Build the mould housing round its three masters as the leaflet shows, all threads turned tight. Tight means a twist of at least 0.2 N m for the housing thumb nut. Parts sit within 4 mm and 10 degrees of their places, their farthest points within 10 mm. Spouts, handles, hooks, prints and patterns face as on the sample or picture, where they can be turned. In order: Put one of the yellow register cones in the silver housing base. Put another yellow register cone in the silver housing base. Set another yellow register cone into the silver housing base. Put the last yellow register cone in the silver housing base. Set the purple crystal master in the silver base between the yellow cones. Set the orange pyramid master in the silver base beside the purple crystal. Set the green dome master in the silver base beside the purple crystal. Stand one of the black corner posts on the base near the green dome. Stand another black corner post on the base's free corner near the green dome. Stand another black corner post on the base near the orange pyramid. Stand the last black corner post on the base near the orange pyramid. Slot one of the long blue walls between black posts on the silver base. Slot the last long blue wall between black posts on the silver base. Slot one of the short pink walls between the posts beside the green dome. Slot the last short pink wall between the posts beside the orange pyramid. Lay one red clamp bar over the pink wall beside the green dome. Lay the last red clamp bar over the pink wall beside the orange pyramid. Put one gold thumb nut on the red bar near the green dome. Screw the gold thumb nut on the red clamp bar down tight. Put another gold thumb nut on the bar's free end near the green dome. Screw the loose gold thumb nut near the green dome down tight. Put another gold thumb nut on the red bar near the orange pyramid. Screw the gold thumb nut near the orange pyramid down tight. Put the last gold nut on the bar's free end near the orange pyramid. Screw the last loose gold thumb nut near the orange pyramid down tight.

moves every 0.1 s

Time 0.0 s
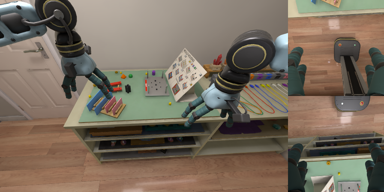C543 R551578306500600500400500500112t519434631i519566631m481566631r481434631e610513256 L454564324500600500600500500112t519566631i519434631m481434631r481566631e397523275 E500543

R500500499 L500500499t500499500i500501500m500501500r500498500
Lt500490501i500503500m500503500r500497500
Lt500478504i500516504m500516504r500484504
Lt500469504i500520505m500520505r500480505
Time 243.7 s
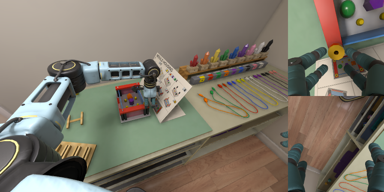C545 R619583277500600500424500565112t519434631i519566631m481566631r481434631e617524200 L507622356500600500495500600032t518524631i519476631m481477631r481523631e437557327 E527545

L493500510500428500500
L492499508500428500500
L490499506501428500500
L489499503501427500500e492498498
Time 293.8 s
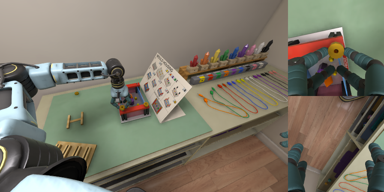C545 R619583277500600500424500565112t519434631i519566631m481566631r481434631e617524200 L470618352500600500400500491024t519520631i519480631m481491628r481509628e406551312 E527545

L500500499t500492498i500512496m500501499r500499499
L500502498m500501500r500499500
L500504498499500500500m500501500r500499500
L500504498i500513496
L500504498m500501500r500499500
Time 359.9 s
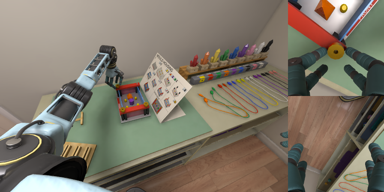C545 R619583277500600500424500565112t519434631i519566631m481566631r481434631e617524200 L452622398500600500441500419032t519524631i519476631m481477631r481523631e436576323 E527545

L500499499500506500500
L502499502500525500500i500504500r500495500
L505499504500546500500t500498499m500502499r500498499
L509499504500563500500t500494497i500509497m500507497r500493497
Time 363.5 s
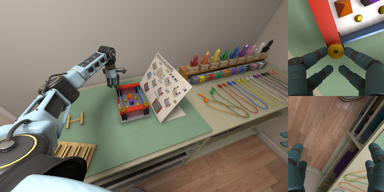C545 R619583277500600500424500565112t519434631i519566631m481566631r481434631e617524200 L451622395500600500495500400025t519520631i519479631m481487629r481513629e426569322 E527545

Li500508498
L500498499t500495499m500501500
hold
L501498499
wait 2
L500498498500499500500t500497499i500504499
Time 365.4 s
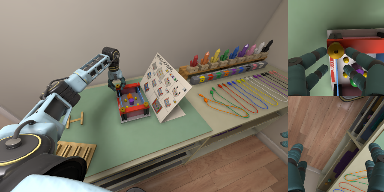C545 R619583277500600500424500565112t519434631i519566631m481566631r481434631e617524200 L458621391500600500593500536031t518524631i519476631m481477631r481523631e426574321 E527545

L509499506500429500500
L507499508500429500500
L505499509501429500500
L502499510501429501500m500499500
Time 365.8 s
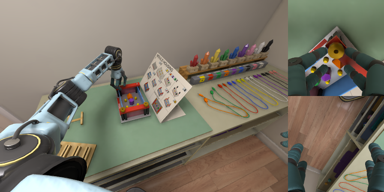C545 R619583277500600500424500565112t519434631i519566631m481566631r481434631e617524200 L461621394501600500532500595031t518523631i519476631m481477631r481523631e432574323 E527545

L500499510500430501500
L498499510500430500500
L495499509500429500500
L493499507501429500500
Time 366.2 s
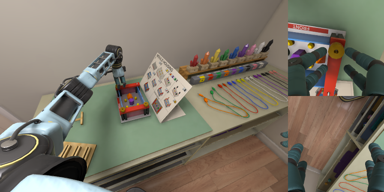C545 R619583277500600500424500565112t519434631i519566631m481566631r481434631e617524200 L460621398500600500448501585031t518523631i519476631m481476631r481523631e437573325 E527545

L491499506501429500500
L489500504500430500500
L488500502500430500500e507501501
L488500499500429500500
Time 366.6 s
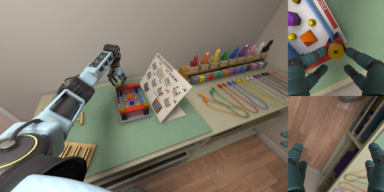C545 R619583277500600500424500565112t519434631i519566631m481566631r481434631e617524200 L457621400501600500401501515031t518523631i519476631m481476631r481523631e439572325 E527545

L489500496500429500500
L489499494500429500500
L490499493500433500500
L494499494500454500500
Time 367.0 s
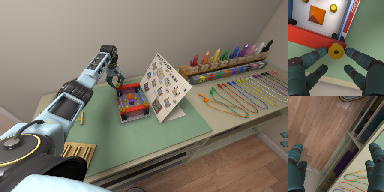C545 R619583277500600500424500565112t519434631i519566631m481566631r481434631e617524200 L453621399501600500425501434031t518523631i519476631m481476631r481523631e437575324 E527545

L497500496500477500500
hold
hold
hold
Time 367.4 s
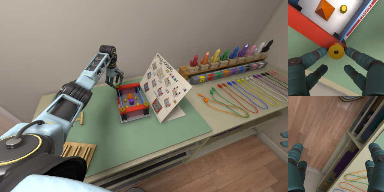C545 R619583277500600500424500565112t519434631i519566631m481566631r481434631e617524200 L452621398500600500440500420031t518523631i519476631m481476631r481523631e436576323 E527545

L499499498500501500500t500494500i500505500m500504500r500496500
L500499499500506500500
L503499501500525500500i500505500m500504500r500496500
L506499504500546500500t500497499i500503499m500501500r500499500
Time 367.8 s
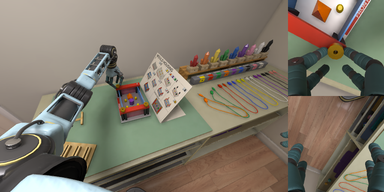C545 R619583277500600500424500565112t519434631i519566631m481566631r481434631e617524200 L453621398500600500432500427025t518520632i519479631m481480631r481520631e437576324 E527545

L509499504500562500500t500493497i500509497m500507498r500493498
L510500503500569500500t500489496i500515495m500512496r500487496
L511499501500571500500t500488496i500517494m500514495r500486495
L512499498500571500500
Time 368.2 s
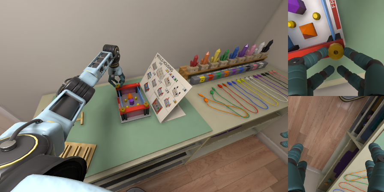C545 R619583277500600500424500565112t519434631i519566631m481566631r481434631e617524200 L457622400500600499400500509023t519519631i519480631m481491627r481508627e439572325 E527545

L511499495500571500500t500489496i500515494m500504498r500496498
L510499493500571500500t500491497i500513496m500499501r500501501e499504498
L509499491500571500500t500492497i500511496m500497501r500503501
L507499489500570500500i500510497m500496502r500504502
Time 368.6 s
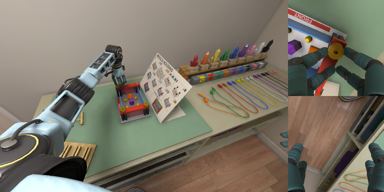C545 R619583277500600500424500565112t519434631i519566631m481566631r481434631e617524200 L460622398499600500443500582023t519519631i519480631m481491627r481508627e438573325 E527545

L504499488500570500500t500493498i500509497r500504501
L502499487499571500500t500492497i500511496m500499500r500501500
L499499486499571500500t500491497i500513496m500502499r500498499
L497499487499571500500t500490496i500514495m500503498r500496498
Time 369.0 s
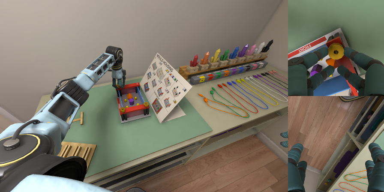C545 R619583277500600500424500565112t519434631i519566631m481566631r481434631e617524200 L461622394499600500526500596023t519519631i519480631m481490628r481510627e433574323 E527545

L495499488500570500500t500489496i500515494m500504498r500496498
L493499489500570500500
L490499491499571500500
L489499493499571500500t499489497i501515495
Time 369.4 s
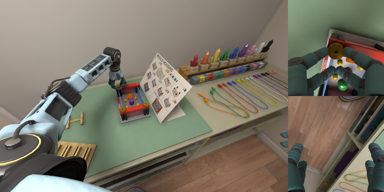C545 R619583277500600500424500565112t519434631i519566631m481566631r481434631e617524200 L459622391499600500586501551023t519519631i519481630m481492626r481507626e427574321 E527545

L488499495499571500500i501515495e492498498
L488499498499570499500
L488499500499570500500
L488499503500571500500
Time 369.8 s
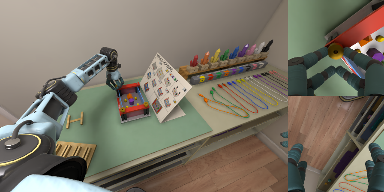C545 R619583277500600500424500565112t519434631i519566631m481566631r481434631e617524200 L455622391500600500595500467023t519519631i519480631m481492626r481507626e423572320 E527545

L490499505500571500500
L491499507500571500500t500490497i501515495m500500501r500500501
L493499509500571500500
L495499509500567500500t500491497i501514495m500499500r500501500
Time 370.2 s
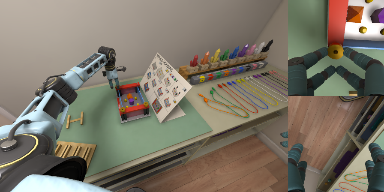C545 R619583277500600500424500565112t519434631i519566631m481566631r481434631e617524200 L452622394500600500525500403023t519518631i519480631m481492627r481508627e424570321 E527545

L498499506500546500500t500492498i501513496m500498501r500502501
L499499503500523501500t500493498i501511496m500497501r500503501
L499499500i501511496
Lt499493498i501511497m500498501r500502501
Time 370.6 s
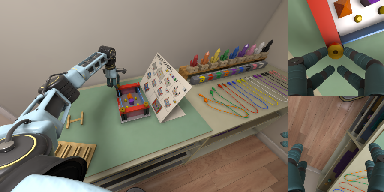C545 R619583277500600500424500565112t519434631i519566631m481566631r481434631e617524200 L451622395500600500495500400023t519519631i519480631m481490628r481510628e426569323 E527545

L499499499500500500500i501511496
Li501512496
Li501512496
Lt500495498i501509497
L499499499500499500500t500498500i500503500
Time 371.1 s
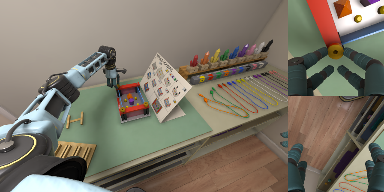C545 R619583277500600500424500565112t519434631i519566631m481566631r481434631e617524200 L451622395499600500494500400023t518519631i519480631m481489628r481511628e426569323 E527545

L498500498500494499500t500501500i500499500m500499500r500501500
L499500495500475499500t500503500i500497500m500497500r500503500
L500500491500453499500t500504499i500496499m500495500r500505500
L502500489500437500500t500503500i500497500m500496500r500504500
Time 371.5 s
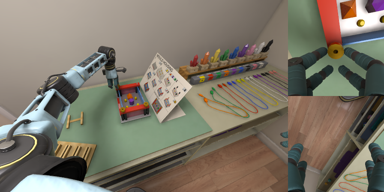C545 R619583277500600500424500565112t519434631i519566631m481566631r481434631e617524200 L451622395500600500512500401028t519521631i519477631m481487628r481512628e425570322 E527545

L504499490501431500500i500499500m500495501r500506501
L507499491500430500500i500501500m500494502r500506502e499508497
L509499492500429500500m500494502r500507502e502509498
L510500493500429500500i500501500m500495502
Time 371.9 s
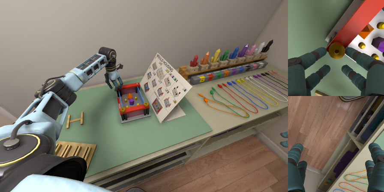C545 R619583277500600500424500565112t519434631i519566631m481566631r481434631e617524200 L454622391500600500587500452032t519524631i519476631m481481630r481520630e423572321 E527545

L511500496500429500500m500496501r500504501
L511499499500429500500
L511499502500429499500
L510499504500429500500
